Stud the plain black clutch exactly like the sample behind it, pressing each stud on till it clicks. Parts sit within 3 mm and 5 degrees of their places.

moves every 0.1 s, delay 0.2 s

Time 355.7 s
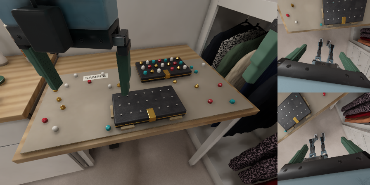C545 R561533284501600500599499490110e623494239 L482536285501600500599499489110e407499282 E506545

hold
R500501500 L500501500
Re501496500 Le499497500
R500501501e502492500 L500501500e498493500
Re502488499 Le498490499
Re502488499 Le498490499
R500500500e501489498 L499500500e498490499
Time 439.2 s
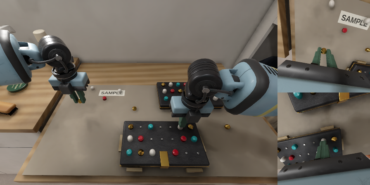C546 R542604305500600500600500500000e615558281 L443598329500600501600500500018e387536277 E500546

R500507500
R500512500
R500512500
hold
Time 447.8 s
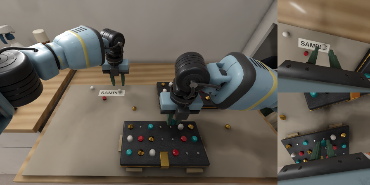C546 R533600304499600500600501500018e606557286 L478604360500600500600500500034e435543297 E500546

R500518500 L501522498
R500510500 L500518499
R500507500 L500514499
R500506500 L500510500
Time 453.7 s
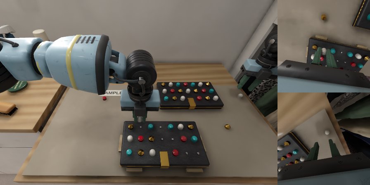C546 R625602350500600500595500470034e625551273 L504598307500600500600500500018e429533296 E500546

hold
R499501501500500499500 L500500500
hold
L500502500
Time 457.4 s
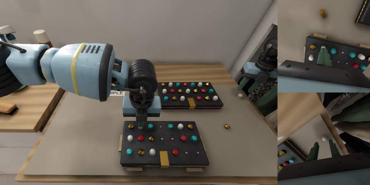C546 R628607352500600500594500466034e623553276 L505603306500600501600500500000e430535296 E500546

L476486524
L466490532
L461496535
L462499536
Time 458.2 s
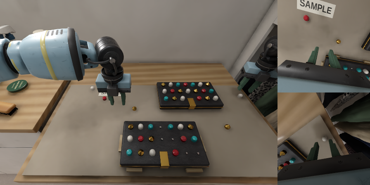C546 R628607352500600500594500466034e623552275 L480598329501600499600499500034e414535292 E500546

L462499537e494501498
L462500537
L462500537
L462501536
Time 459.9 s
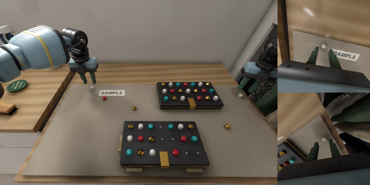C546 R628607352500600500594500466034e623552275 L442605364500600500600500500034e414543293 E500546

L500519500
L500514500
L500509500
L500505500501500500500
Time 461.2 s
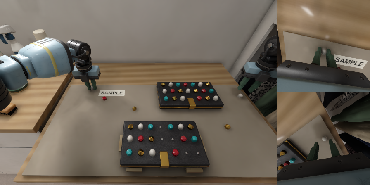C546 R628607352500600500594500466034e623552275 L442616364500600500600500500018e415548293 E500546

L503466497
L513461489
L524467479
L532479471499500500500
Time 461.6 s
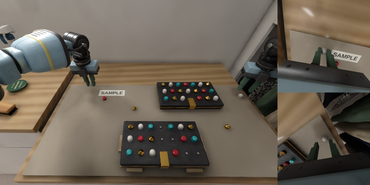C546 R628607352500600500594500466034e623552275 L443606363500600501600500500018e413544293 E500546

L538491466e495488497
R500500500 L540499464e499491499
L541500464
L541501464
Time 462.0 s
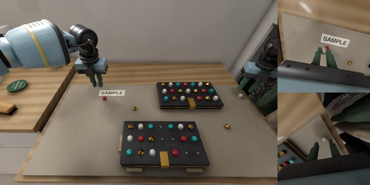C546 R628607352500600500594500466034e623552275 L458598350499600501600501500018e410537291 E500546

L541499464
L541501464
L541501464
L540500464
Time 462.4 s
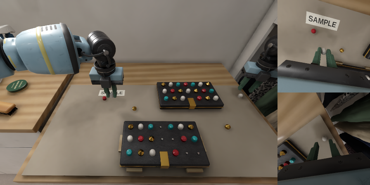C546 R628607351500600500594500466034e623552275 L477598334500600501600500500018e412535292 E500546

L540500465e522495505
L540500465e526494505
L541500464e529496505
L540501464e533499505
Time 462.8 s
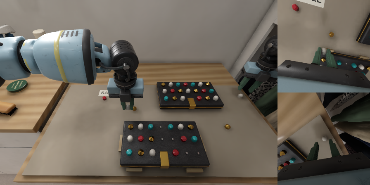C546 R628607352500600500594500466034e623553275 L495598319500600501600500500018e421534294 E500546

L540500465499500500500e534497503
L538499468
L534500471
L526503476
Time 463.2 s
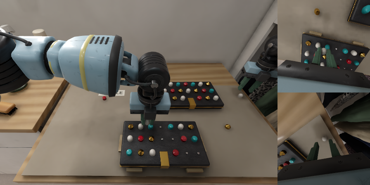C546 R628606351500600500594500466034e623553275 L513598303499600500600501500018e435532296 E500546

L519503484
L509502492
hold
L500500500
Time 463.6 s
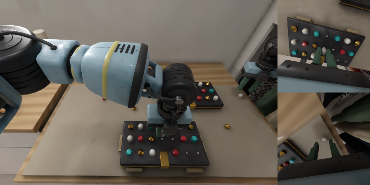C546 R628607352500600500594500466034e623552275 L523599294500600500600500500018e447532296 E500546

hold
R501501500 L500502500
R501509499 L500510500
R501518499 L500518500
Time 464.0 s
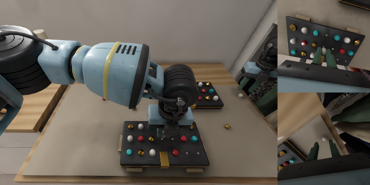C546 R628607352500600500594500466034e623552275 L524599294500600500600500500018e448532296 E500546

R501521499 L500517500
R500519500 L500510500
R500514500 L500507500
R500509500 L500506500
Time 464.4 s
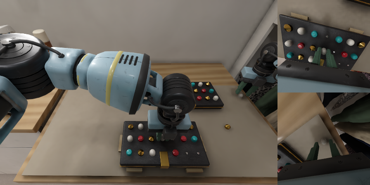C546 R629614351500600500594500466034e623555274 L524605294500600500600500500018e448536296 E500546

hold
R500502500
hold
hold
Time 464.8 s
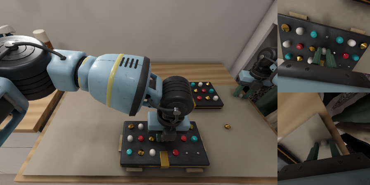C546 R629618351500600500594500466034e623557275 L524607294500600500600500500018e448537297 E500546

R500500500500500500466 L500503500500500500510
L500503500500500500507
hold
hold
R500490500 L499494500
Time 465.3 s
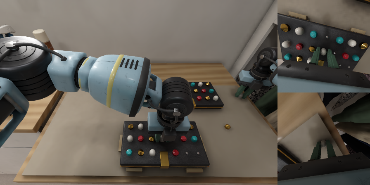C546 R628618351500600500594500466018e623557275 L524607294500600500600500500025e448537296 E500546

R500473500 L500484500
R493462493500496500500 L500482500
R481462482500490500500 L500490500
R473472474499486500500 L500497500500500500475
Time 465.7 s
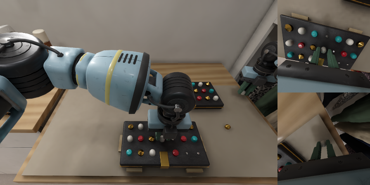C546 R628610351500600500594500467018e623555274 L524603294500600500600500500025e448535296 E500546

R468486470499485501500
R469497473499485501500 L500503500
R475500478499485500500 L500505500
R484500486499488501500 L500505500
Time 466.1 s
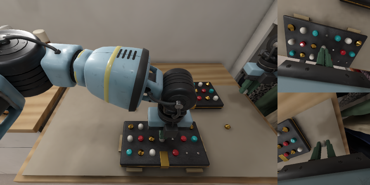C546 R616600340501600501599500487018e632551266 L524601294500600500600500500000e448534296 E500546

R494501494
hold
R500501501
hold
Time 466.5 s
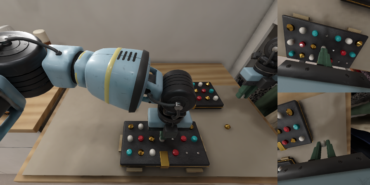C546 R611599335500600500600500500018e634552262 L524602294500600500600500500000e448535296 E500546

hold
L500508500
L500512500
L500512500
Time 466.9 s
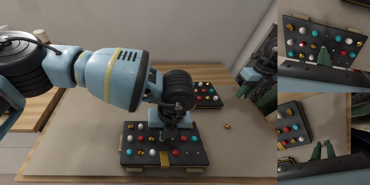C546 R611600335500600500600500500018e634552263 L524602294500600500600500500000e448534296 E500546

L500512500
hold
hold
R490500491 L494500505
R478500481 L487489511500500500534
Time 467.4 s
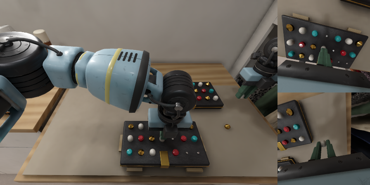C546 R611600335500600500600500500018e634552263 L524603295500600501600500500000e448535297 E500546

R471500474 L476486521
R467500471 L467491528500500500500
R466500470e504497493 L462497533e465496499
R467501470499499500500 L461499533
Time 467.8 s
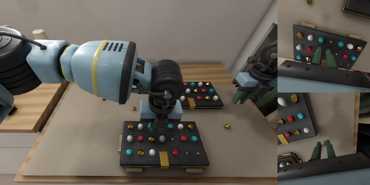C546 R601600326500600501600500500018e636552259 L516599301500600501600500500025e442533296 E500546

R467501470 L462499533
R467501470499500500500 L463500533
R467500470 L462500533
R467500470 L462500533
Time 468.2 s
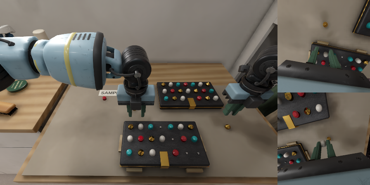C546 R588600314500600500600500501018e638552257 L501598313500600500600500500034e427533295 E500546

R467500470 L462500534
R467501470 L462501533
R467501470 L462501533
R467500471 L463501533
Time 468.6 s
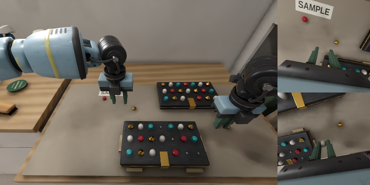C546 R571599299500600500600500500018e636553259 L482598330500600500600500500034e416534293 E500546

R469501474500500500500e485501519 L465505531
R472502476 L470510526
R479502481 L480515518
R486502486499500500500 L489516510e500505500
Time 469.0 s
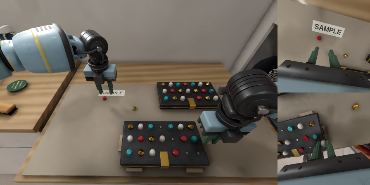C546 R557600287500600501600500500018e631554266 L465600344500600500600500500034e410537291 E500546

R493501492 L496510504
hold
L500501499
hold
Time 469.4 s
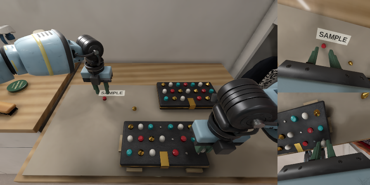C546 R551600282500600500600500500018e627556271 L461605348500600500600500500034e410540291 E500546

R500502500 L500502500
R500511500 L500509500
R500518499 L500517500
R500516500 L501520500
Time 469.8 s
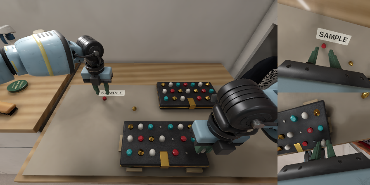C546 R551601282500600500600500500018e627556271 L461606348500600500600500500034e410540291 E500546

R500511500 L501518500
R500507500 L500514500
R500505500 L500509500
R500503500 L500505500
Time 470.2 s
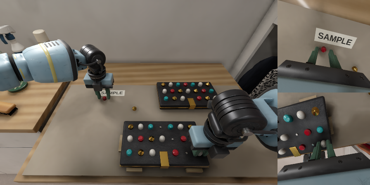C546 R551608281500600500600500500018e627559270 L461614347500600500600500500034e410544292 E500546

R500502500
hold
hold
R500502500500500500510 L500500500500500500466
R500502500500500500507
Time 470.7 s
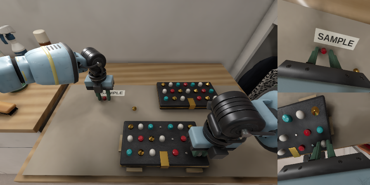C546 R551608282500600500600500500018e627560270 L461616348500600500600500500034e411545292 E500546

hold
hold
hold
hold
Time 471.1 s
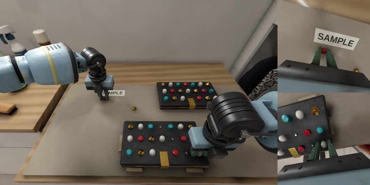C546 R551609282500600500600500500025e627560270 L461616348500600500600500500018e410545292 E500546

R500494500 L500490500
R500484500 L501473499
R500483500 L509463494
R500491500 L521464485
R500498501500500500475 L532473479
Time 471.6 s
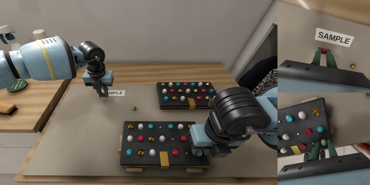C546 R551604282500600500600500500025e627559270 L462608347500600500600500501018e410542291 E500546

L537486475e512488503
R500502500 L533496477e513494504
R500504500 L525499482e510498503
R500504500 L516500489e508497502
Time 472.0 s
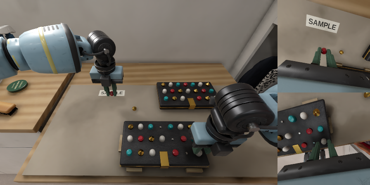C546 R551603282500600500600500500025e627558271 L474598339500600500600500500018e413536292 E500546

L507500495e504498501
hold
R500503500
hold
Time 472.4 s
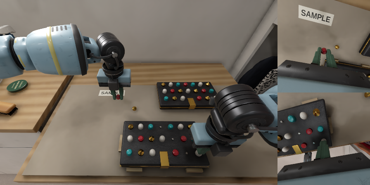C546 R551604282500600500600500500000e627558271 L481598334500600500600500500018e417534293 E500546

hold
hold
hold
R500508500
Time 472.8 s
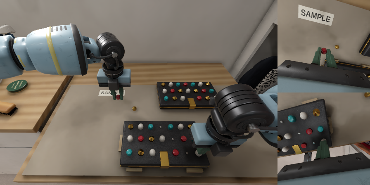C546 R551604282500600500600500500000e627558271 L481598334500600500600500500018e417534293 E500546

R500512500
R500512499
hold
hold
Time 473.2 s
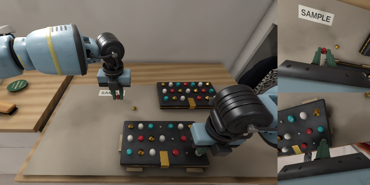C546 R551604282500600501600500500000e627558271 L481598334500600500600500500018e417534294 E500546

hold
R505500506 L513500493
R512489513499500500534 L526500484
R527487520 L534499478
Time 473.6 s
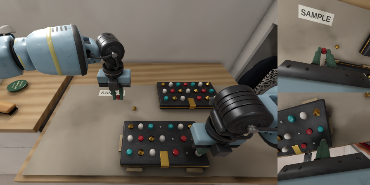C546 R551604282500600500600500500000e627558271 L482598333500600500600500501018e417534293 E500546

R539491522 L536499475
R544496525 L537500474
R543499528e517490475 L537501474
R543500530 L538501474
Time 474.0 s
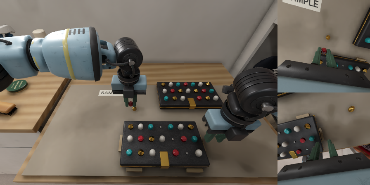C546 R564600291500600500600500500033e633555263 L497598323500600500600500500018e424534295 E500546

R543500529500500500500 L537500475
R539505526 L535501476
R535510524 L532501478e528496499
R524515516501500500500 L524502483e522497499
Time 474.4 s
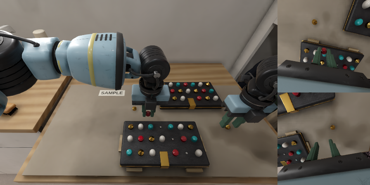C546 R581600302500600499600500500034e640552253 L512598314500600500600500500018e437534296 E500546

R512516508 L516502489
R504511503 L508502494
L503499499
hold
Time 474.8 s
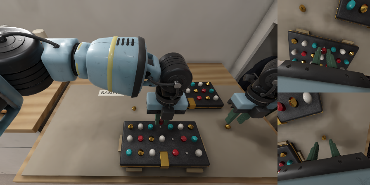C546 R593606309500600500600500501034e641553250 L523598305500600500600500500018e447533296 E500546

hold
R499509500 L500511499
R499518500 L499520499
R500521500 L500518499
R500518500 L500510500
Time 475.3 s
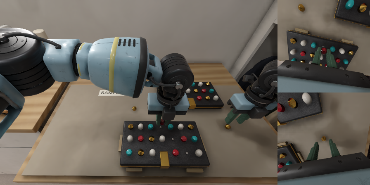C546 R593607310500600500600500501034e641553250 L524600305500600500600500500018e448534296 E500546

R500514499 L500507500
R500509500 L500506500
R500505500
L500501500
